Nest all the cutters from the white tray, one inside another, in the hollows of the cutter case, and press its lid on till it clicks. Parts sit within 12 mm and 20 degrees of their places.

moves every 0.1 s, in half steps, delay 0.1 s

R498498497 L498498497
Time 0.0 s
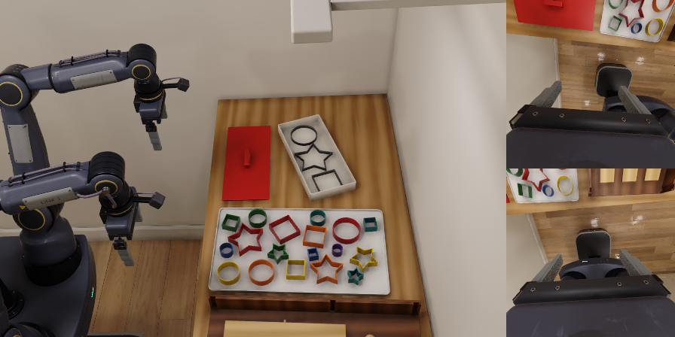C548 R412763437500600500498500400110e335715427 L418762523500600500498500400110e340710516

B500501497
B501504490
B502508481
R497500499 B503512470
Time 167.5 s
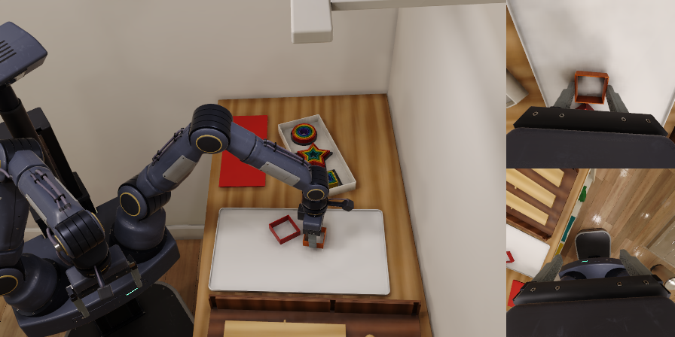C548 R405763401500600500416500447110e355715460 L518834485500600500476500403057e458724487

L498498501500500500500
hold
L498494501
L497468499
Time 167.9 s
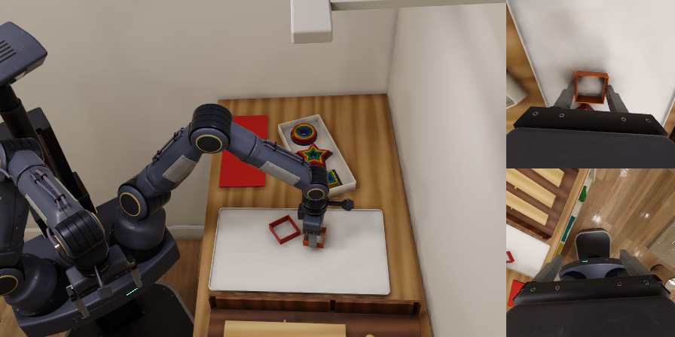C548 R405763401500600500416500447110e355715460 L518834485500600500476500403057e458724487

L498442504500498500500
L503432529500490500500
L510442558500482500500
L519464586500474500500
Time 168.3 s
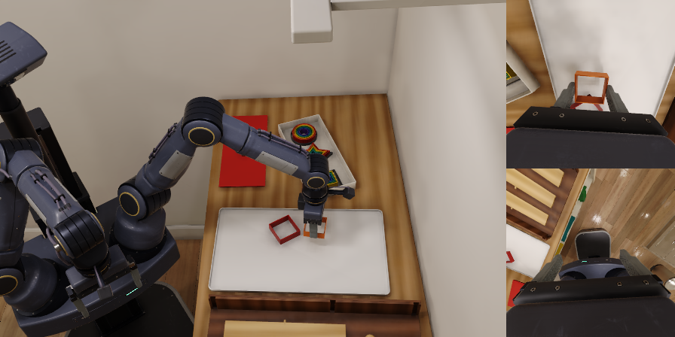C548 R405763401500600500416500447110e355715460 L519823489500600500481500402057e454721489

L524486600500472500500
L524496607500470500500
L524498610500468500500
L524498607500468500500
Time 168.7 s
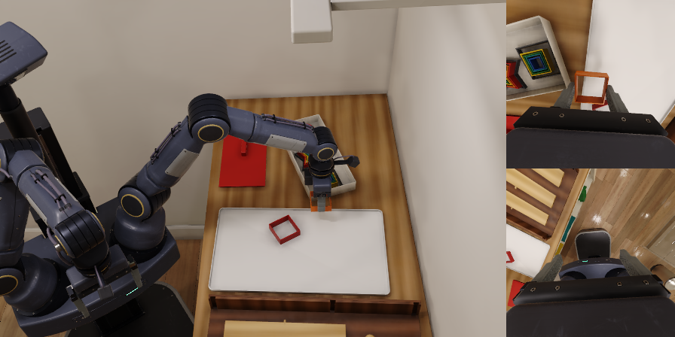C548 R406763401500600500416500447110e355715460 L524821509500600500501500400057e456723494

L524500607500470500500
L522502601502472499500
L519508586501476497500
L512514560501484497500
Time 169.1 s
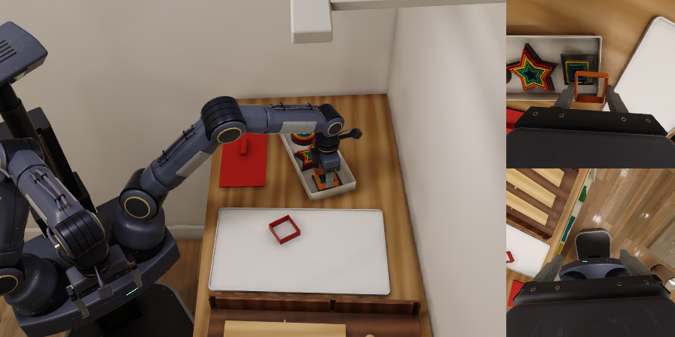C548 R405763401500600500416500447110e355715460 L530822532500600500524500403057e466731500

L505518535500490500500
L502512513
hold
L498498501
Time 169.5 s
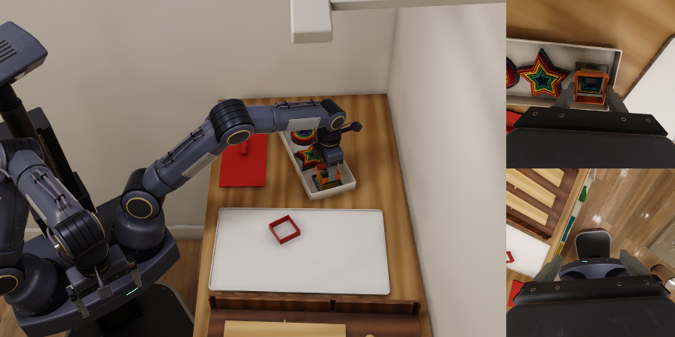C548 R405763401500600500416500447110e355715460 L531824536500600500528500404057e468734502

hold
L496498501
L494504499500504500500
L493512497
L496518498500504500500
L497520499
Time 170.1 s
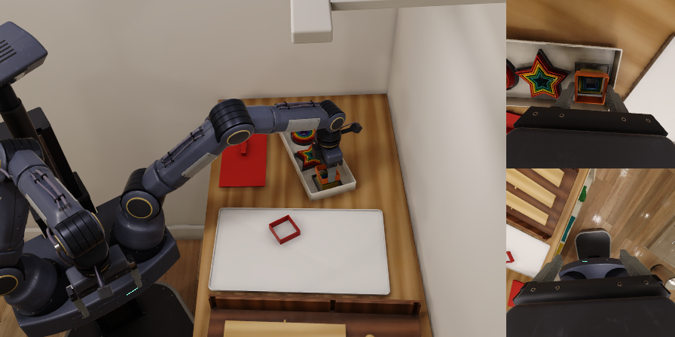C548 R405763401500600500416500447110e355715460 L531826536500600500527500404057e468735502

L498518501499500498500
L498516501499496498500
L498520501
L497524499
